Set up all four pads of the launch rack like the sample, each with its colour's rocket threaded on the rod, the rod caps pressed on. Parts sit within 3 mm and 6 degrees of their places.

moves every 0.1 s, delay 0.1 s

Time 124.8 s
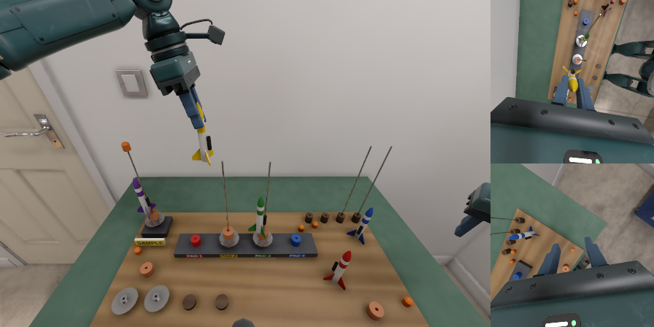C535 R614594310518596519571501430047e631550230 L475548345525597501501501400016e408517296 E500535

L513502486
L509501491500500501500
L505500494
L503500497
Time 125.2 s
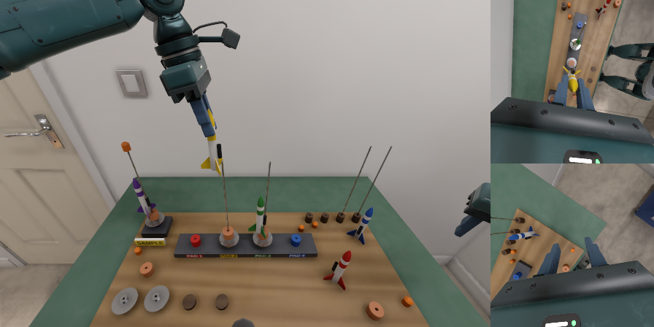C535 R614594310518596519571501430047e631550230 L480548340524597502501502400016e409516296 E500535

L501501498
L500503499
L500505500
L500506501
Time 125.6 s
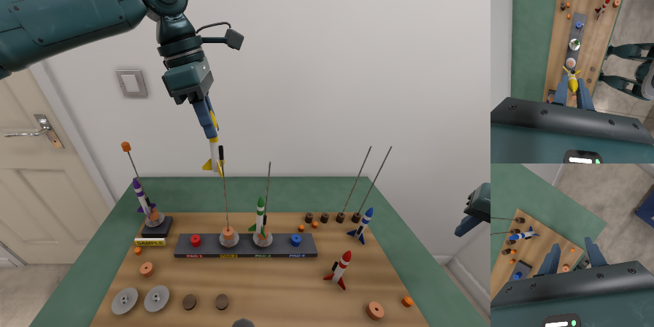C535 R614594310518596519571501430047e631550230 L480549339524597502501501400016e408517296 E500535

L500506500
hold
L500501500
hold
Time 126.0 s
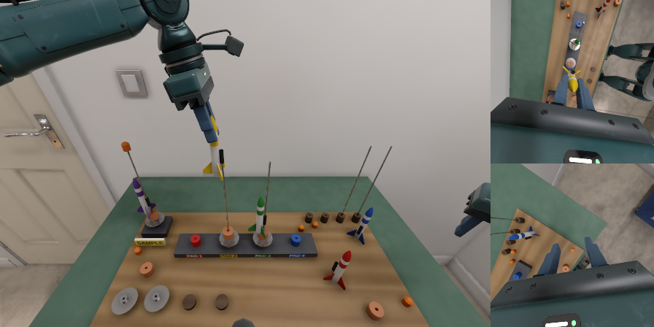C535 R614594310518596519571501430047e631550230 L480551339524597502501501400016e408517296 E500535

hold
L500505500
L500513499e496502499
L501524499
L502533499
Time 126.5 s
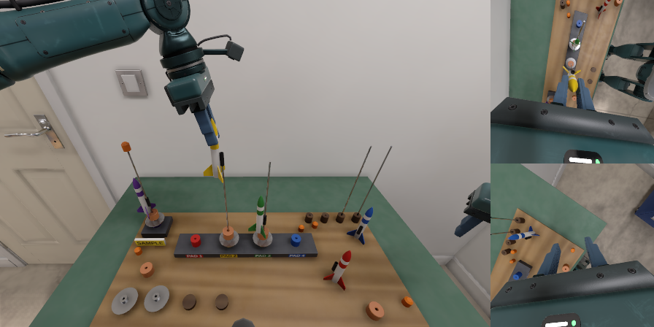C535 R614594310518596519571501430047e631550230 L480555339524597502501502400016e407519296 E500535

L502542499
L502546498
L502548498
L501548499e496518503
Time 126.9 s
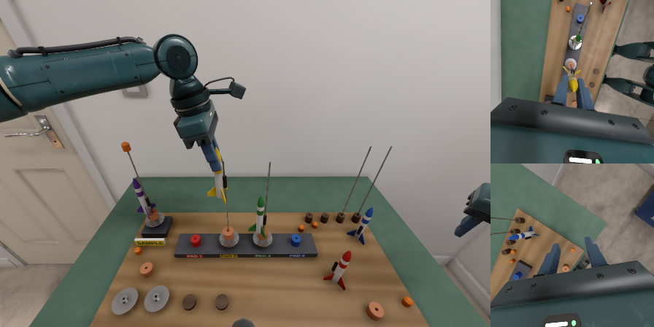C535 R614594310518596519571501430047e631550230 L481574339524597502501501400016e404528298 E500535

L501548500e497518503
L500546500e498518503
L500540500
L500532500
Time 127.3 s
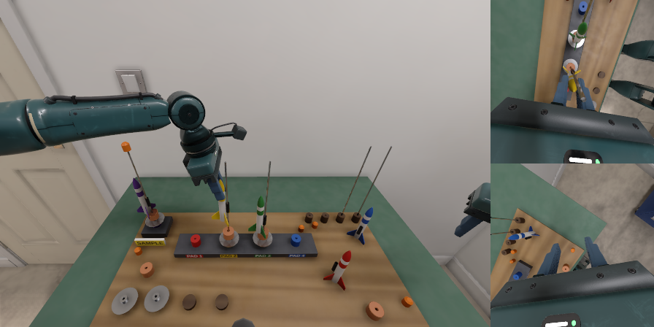C535 R614594310518596519571501430047e631550230 L482594339524597501501501400016e404535300 E500535

L500521500
L500512500
hold
hold
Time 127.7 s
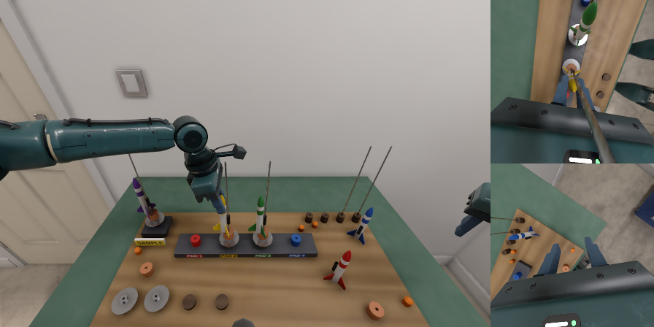C535 R614593310518596519571501430047e631550230 L482602339524597502501501400016e404539301 E500535

hold
L500500500500500500518
hold
hold
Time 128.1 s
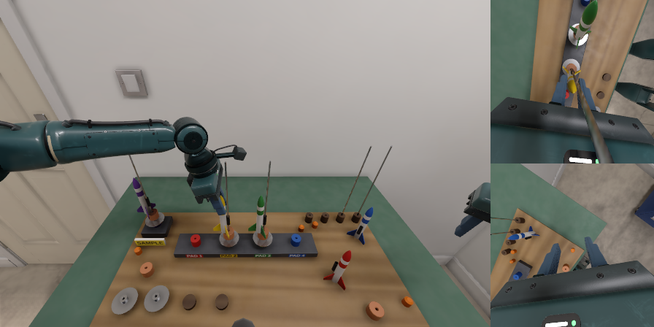C535 R614594310518596519571501430047e631550230 L482602339524597502501502400029e404539301 E500535

hold
hold
hold
R498501502 L500497500
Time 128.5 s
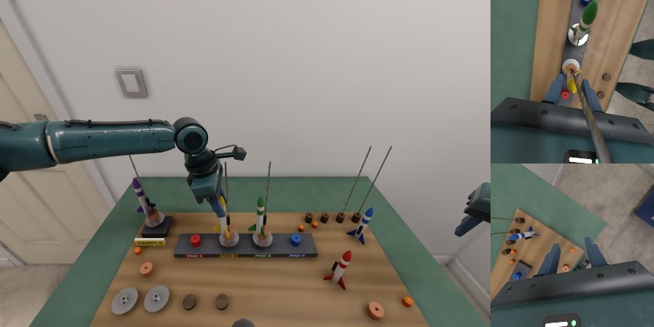C535 R614594310518596519571501430047e631550230 L482602339524597502501502400034e404539301 E500535

R494502506 L500491500
R487504514 L500481500
R480507523501500499500 L500470500
R473510529502500498500 L499468500
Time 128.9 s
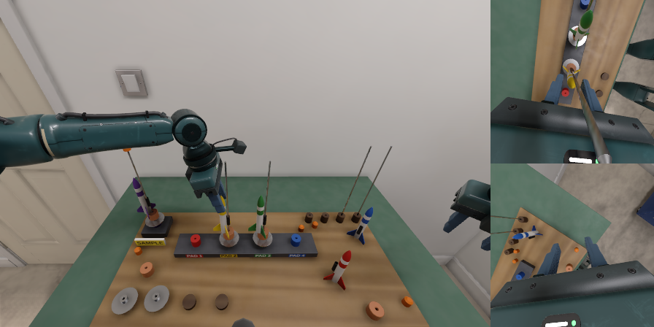C535 R607596318519596520571501430047e631548238 L482592339524597502501502400034e404535300 E500535

R469511533503500497500 L497473499
R467511535504500496500 L489483494
R467512536506500495500 L478491488500501499500e478495486
R467512535507500494479 L468496482500502497500e465500477
